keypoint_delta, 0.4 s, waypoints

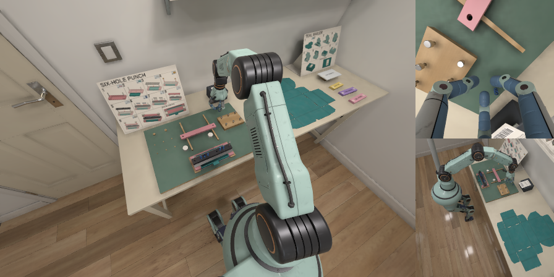R 62 603 640, 0 100 0, -51 0 86, 22, tips 0 -19 147, 16 9 146, -17 9 146. Base. Head -26 56. Camera 1469, 0 83 56, 100 0 0

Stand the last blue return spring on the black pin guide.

R500523557499500496501500507t500500500i501501500m499500500 B500500500
